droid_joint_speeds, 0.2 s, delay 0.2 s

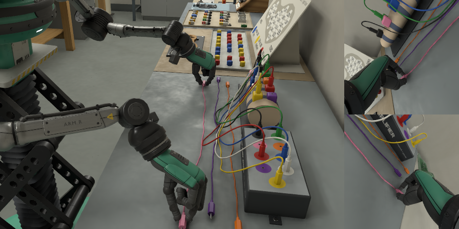R joints 22 49 -33 101 15 -66 30, 518 -341 16, 1 -35 -94, 100 1 1, 0, tips 15 35 124, 16 57 126, 6 44 69, -10 40 61, -21 40 55. L joints 17 37 -25 102 6 -70 23, 520 300 16, 3 33 -94, -100 3 -2, 0, tips 15 -36 125, 16 -58 126, 7 -44 70, -10 -40 61, -21 -39 56. Torso joints 309. Base. Camera 555 -814 508, -12 86 -49, 99 14 1

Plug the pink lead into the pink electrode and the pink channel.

[-0.76, 0.59, 0.21, 0.74, -0.10, 0.06, 0.52, 1.00, 0.000, 0.000, 0.000, 0.000, 0.000, 0.000, 0.000, 0.000, 0.000, 0.000, 0.000, 0.000, 0.000, 0.000, 0.000, -0.78, 0.35, 0.20, 0.74, -0.17, -0.03, 0.32, 1.00, 0.000, 0.000, 0.000, 0.001, 0.007, 0.001, 0.000, 0.000, 0.000, 0.000, 0.000, 0.000, -0.002, -0.005, -0.005, 0.002, 0.000, 0.000, 0.00]
